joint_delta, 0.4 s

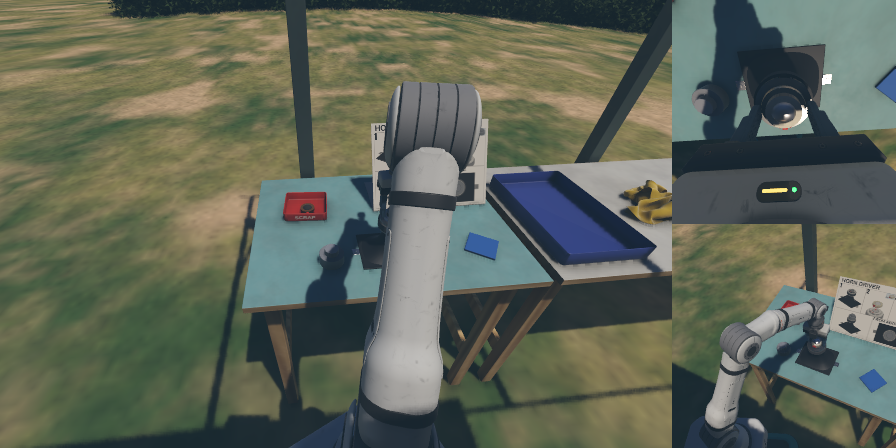R joints 39 29 90 0 60 -17, 503 -357 152, -1 0 -100, -37 -93 1, 64. Torso joints 427. Camera -2 109 668, 67 -37 -65, -48 -88 0

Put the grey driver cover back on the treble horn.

R475469502499529378501
